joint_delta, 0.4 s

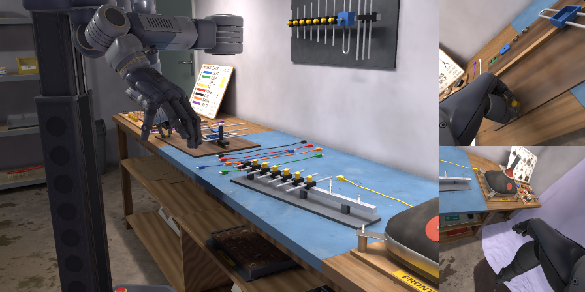R joints 5 88 87 124 -55 -104 -103, 291 -460 264, 0 0 -100, 94 -34 0, 96, tips 15 -12 123, 21 106 124, 4 106 125, -13 107 122, -28 104 102. L joints 94 26 27 71 28 -91 -84, 42 639 25, 4 2 -100, -84 -55 -4, 5, tips 15 -30 125, 16 -57 126, 7 -43 75, -10 -40 66, -21 -40 59. Torso joints 582. Base. Camera 464 -1270 452, -9 97 -24, 100 9 -4

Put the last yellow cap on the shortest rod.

L499501500512500489507495t501487496i502512495m500500495r500500495l500500497 B500500500
